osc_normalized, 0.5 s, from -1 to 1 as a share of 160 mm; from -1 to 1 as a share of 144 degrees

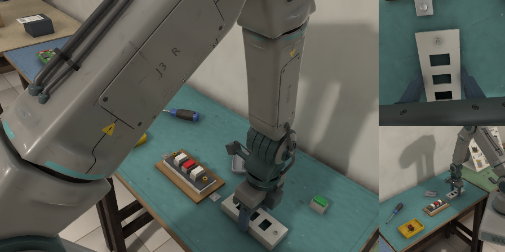R 428 -218 19, 0 -1 -100, 88 -47 1, 58. Base. Camera -13 -214 589, 75 26 -61, 34 -94 2

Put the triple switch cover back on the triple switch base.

[0.043, 0.100, 0.382, 0.000, 0.000, 0.000, 0.04, 0.000, 0.000, 0.000]
